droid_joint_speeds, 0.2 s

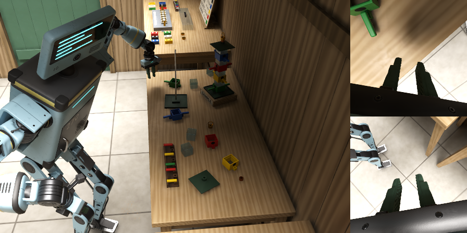R joints 75 98 -55 121 -64 71 -63, 351 -394 975, 5 44 -90, 99 -14 -1, 27. L joints 68 114 -96 80 -49 47 -86, 138 752 836, 8 -4 -100, -55 -84 0, 27. Torso joints 430. Base. Camera 928 -985 1968, -27 74 -61, 94 33 -1

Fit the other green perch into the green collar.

[0.00, 0.01, 0.00, 0.00, 0.00, 0.00, 0.00, 0.76, -0.17, 0.17, 0.30, 0.82, -0.36, -0.19, -0.04, 0.76, 0.000, 0.000, 0.000, 0.00]
